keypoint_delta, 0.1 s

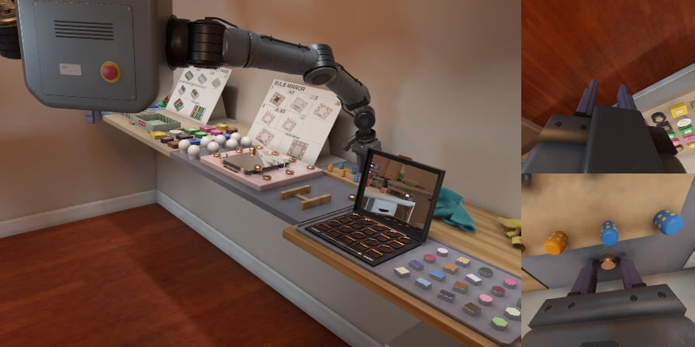R 411 526 1566, 21 96 17, -62 0 78, 42. L -592 402 1654, 0 100 0, 15 0 99, 38. Base. Camera 543, 2 33 94, 100 -5 0

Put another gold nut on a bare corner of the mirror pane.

L500500500 B500500500
